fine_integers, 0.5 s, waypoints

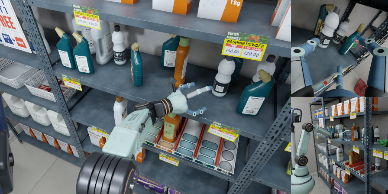R 617 -87 498, 76 -64 -1, -64 -76 0, 111, tips 0 -64 147, 55 32 146, -55 32 147. Base. Camera -38 -141 1071, 66 30 -69, 41 -91 0
61703,-8728,49780,18254,-6685,18097,11133,0,-6386,14683,5488,3162,14637,-5501,3233,14651,0,0,0

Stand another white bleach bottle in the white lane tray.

75666,-13947,49904,18255,-6621,18162,11146,0,-6406,14682,5494,3162,14630,-5503,3241,14645,-2,27,0
